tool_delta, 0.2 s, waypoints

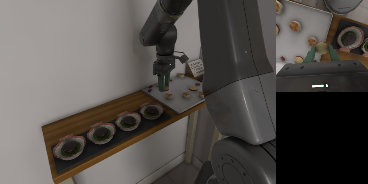R 97 357 666, 0 100 0, -60 0 -80, 41. Base. Camera 443, -3 49 87, 100 6 0

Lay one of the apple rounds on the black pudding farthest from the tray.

R485554500499500500499 B500500500
